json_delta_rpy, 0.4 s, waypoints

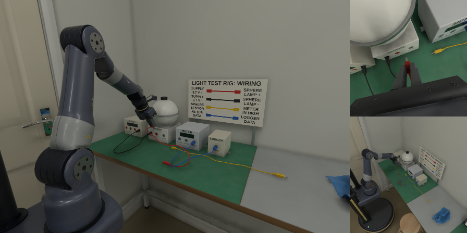R 567 106 138, 50 -4 -87, -8 -100 0, 12. Base. Camera -133 -486 412, 82 51 -24, 53 -85 -2

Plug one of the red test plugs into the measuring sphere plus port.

{"arm": {"position": {"x": 23.9, "y": 29.8, "z": -19.5}, "rotation": {"roll": 0.0, "pitch": -0.1, "yaw": 4.7}, "grip": 0.00}}
